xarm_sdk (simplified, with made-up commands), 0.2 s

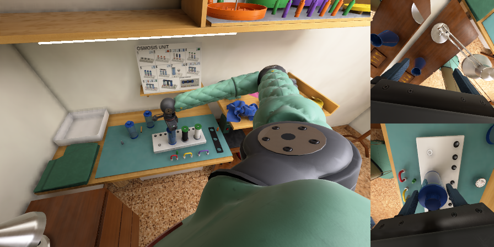R 598 -380 158, 0 0 -100, 95 -31 1, 68. L 470 495 513, 0 0 -100, 0 -100 0, 110. Base. Head -43 46. Camera 118 -54 836, 50 -47 -73, -68 -73 0
right.set_servo_cartesian([598.1, -379.6, 158.4, 179.7, 0.0, 72.0])
right.set_gripper_position(524)
left.set_servo_cartesian([470.3, 495.2, 513.5, 179.8, 0.2, 0.2])
left.set_gripper_position(850)
base.move(0.0, 0.0, 0.0)
head.move(-42.8, 46.3)

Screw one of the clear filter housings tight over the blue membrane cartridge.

right.set_servo_cartesian([598.5, -379.9, 158.3, 179.8, 0.0, 100.0])
left.set_servo_cartesian([470.5, 495.2, 513.5, 179.8, 0.2, 0.2])
head.move(-42.7, 46.3)
